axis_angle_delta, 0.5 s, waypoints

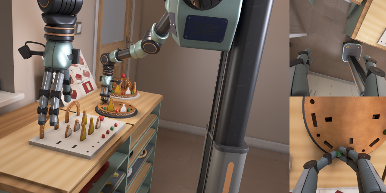R 398 -627 52, 0 0 -100, 28 96 0, 4, tips 0 -11 144, 12 10 146, -12 11 146. L 387 344 343, 0 0 -100, 0 -100 0, 126, tips 0 75 145, 12 -74 147, -12 -74 147. Base. Camera 207 964 573, -2 -96 -29, -100 -1 10

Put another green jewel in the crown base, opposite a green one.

right position: -0.1 0.0 -0.1; gripper: 1.1; thumb: 0.0 -0.4 0.0; index: 0.0 0.4 0.0; middle: 0.0 0.4 0.0
left position: 0.0 0.0 0.0; rotation: -0.59 0.80 0.09 0.1
base: 0.0 0.0 0.0
